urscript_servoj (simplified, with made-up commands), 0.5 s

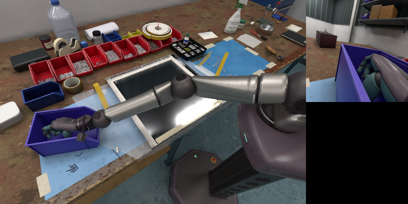R joints 16 114 90 40 -23 -9 -54, 861 159 43, 49 45 -75, 86 -10 50, 12, tips 17 28 106, 18 66 108, 6 43 74, -10 40 66, -21 39 60. Torso joints 879. Camera 431 361 680, 7 -62 -78, -98 -19 6
servoj([0.2785, 1.9979, 1.5731, 0.7051, -0.3936, -0.1513, -0.9474])
rq_move(223)
set_thumb([0.017, 0.028, 0.106])
set_index([0.018, 0.066, 0.108])
set_middle([0.006, 0.043, 0.074])
set_ring([-0.010, 0.040, 0.066])
set_little([-0.021, 0.039, 0.060])
set_torso([0.879])

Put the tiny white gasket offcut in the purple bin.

servoj([0.3616, 1.7210, 1.2528, 0.9395, 0.0207, -0.2545, -0.9156])
rq_move(234)
set_thumb([0.017, 0.029, 0.107])
set_index([0.018, 0.064, 0.108])
set_middle([0.007, 0.043, 0.075])
set_little([-0.021, 0.039, 0.059])
